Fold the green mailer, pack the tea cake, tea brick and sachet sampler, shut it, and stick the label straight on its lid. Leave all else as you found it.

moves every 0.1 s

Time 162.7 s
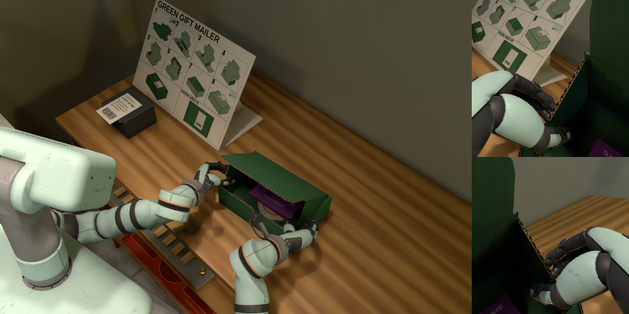C550 R534739398513549586599500485018t513525605i518556605m503554605e501750296 L493739433584548526530500405017t513475605i517445604m504446605e394746396

R485492479499499500500t499486500i500512501m500514500 L483491479501501502500m500492500
R493490476491494499500t500483499i500516500m500515500e505498486 L485487476504503509500e495503493
R507490478481488499500t500481500i500517500m500517500e524492492 L491485478507506516500
R519491481474482498500t500481500i500517500m500518500e535487501 L497485481510509522500
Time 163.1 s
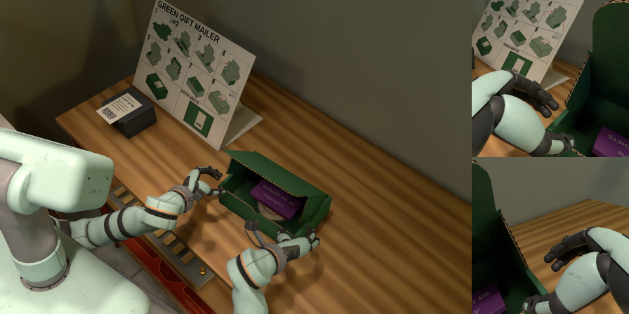C550 R531736388506560580600498494051t513508605i518572605m503570605e503749291 L486735424578557525525509404032t513483605i517438606m504438605e393747393

R526492483470479497500t500486500m500515500e541483507 L501484482513511526500
R528492491472476495500t500492500i500507500 L503482481514511527500
R528492501476473494500i500503500 L503479481515511526500
R529492514482470491500t500499500 L509472481518511521500
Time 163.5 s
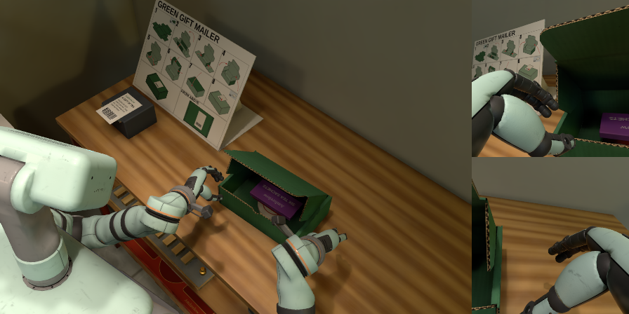C550 R543734383488588547595496531079t513494604i518585606m503585606e523739294 L487728416556578530500536407033t513483605i517438606m504438605e402745394

R529493527488467489500 L516465483522511516500e528482520
R530494534491465489500 L522459485526512511500e528474530
R531494536492465489500t500499500e526470527 L525455487528513507500e527468534
R531494536493464488500e519472535 L526453487528514506500e527463536
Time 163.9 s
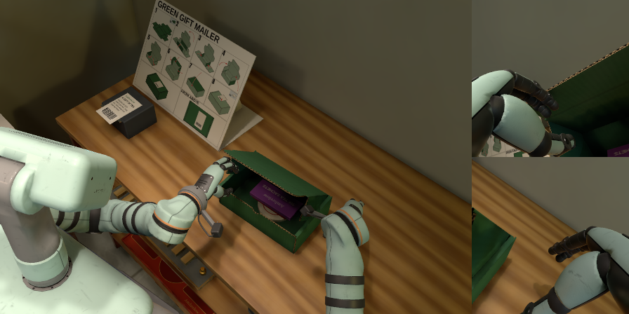C550 R557733396485596523565492576079t513493604i518585606m503585605e539724302 L496711409549571550476567429033t513483605i517438606m504438605e415734405

R529495536493464488500 L524455487527514506500e524459534
R528495536493465489500 L516468490519510504500e515469523
R525496536494465488500 L508483495509505501500e507482512
R508501535498465489500 L502493498503502500500
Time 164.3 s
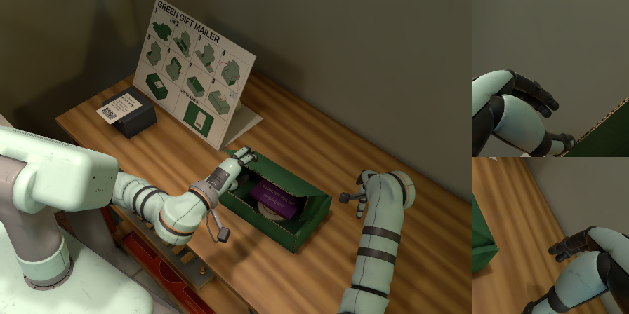C550 R571731411494600505514496599080t513493604i518585606m503585605e544710322 L504697405552558562463582456033t513483605i517438606m504438605e423721414

R489507534502466490500
R470513533506466492500 L498498500
R455518532509466494500
R449520532511466495500
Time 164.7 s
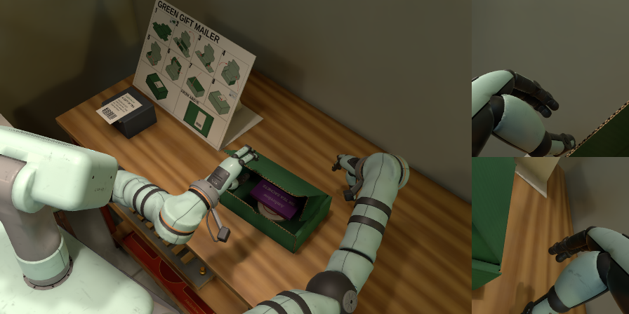C550 R561737426502599511461490592080t513493604i518585606m503585605e537706338 L504696405553558562463582456033t513483605i517438606m504438605e423721415

R451519530511468496500
R462514523508475497500
R475508515505483498500
R486503507503492499500
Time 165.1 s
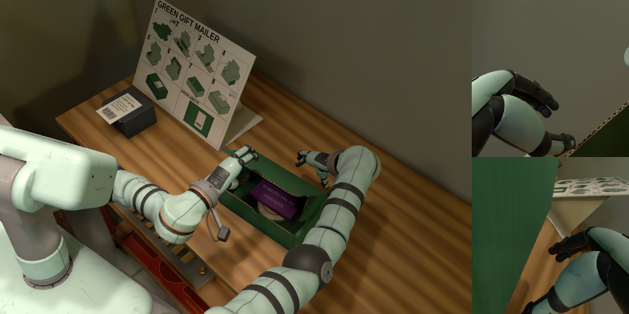C550 R545745438499597524429483568080t513493604i518585606m503585605e528703350 L504696405553558562463582456033t513483605i517438606m504438605e423721415

R495499500501498499500
hold
hold
hold
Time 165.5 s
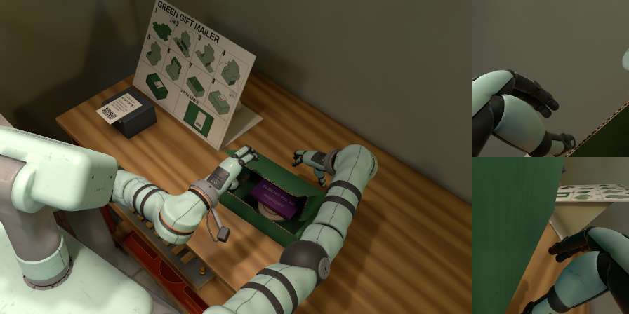C550 R544745438499597524428483567080t513493604i518585606m503585605e528703351 L504696405553558562463582456033t513483605i517438606m504438605e423721415

hold
hold
R498498498
hold
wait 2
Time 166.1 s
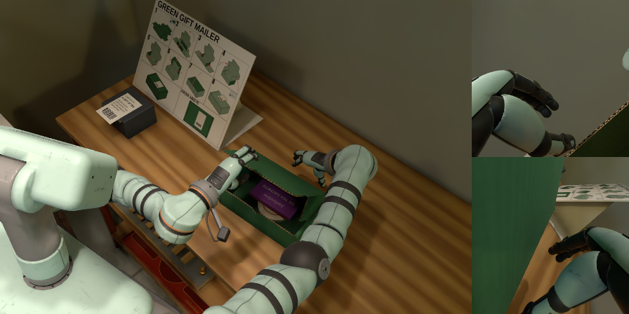C550 R544745438500597524428483567080t513493604i518585606m503585605e528703351 L504696405553558562463582456033t513483605i517438606m504438605e423721415

R496502495 L503512502501500499500
R493505491 L507525504
R493506491500499500500 L507522507501500499500
R495505492 L507513509
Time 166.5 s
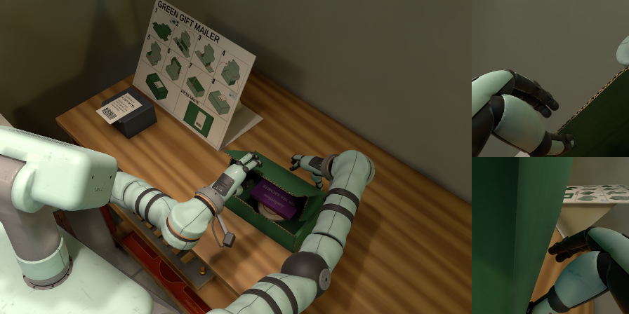C550 R543747436500597524428483567080t513493604i518585606m503585605e528708347 L507704407553556563464583457033t513483605i517438606m504438605e420722416

R496502495 L507509510e499494507
L506508509e500493506
L503505506
Rt501500500 L500500502
